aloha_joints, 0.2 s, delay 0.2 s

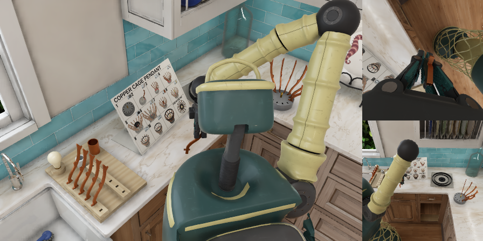R joints 155 21 37 134 -45 -47 164, 486 -70 200, -1 0 -100, -99 17 1, 5. Torso joints 674. Base. Camera -444 258 1143, 72 -19 -66, -24 -97 1
[2.701, 0.372, 0.653, 2.334, -0.789, -0.826, 2.866, 0.05, 0.674, 0.000, 0.000, 0.000]

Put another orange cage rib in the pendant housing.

[2.763, 0.500, 0.425, 2.291, -0.843, -0.883, 2.876, 0.00, 0.673, 0.000, 0.000, 0.000]
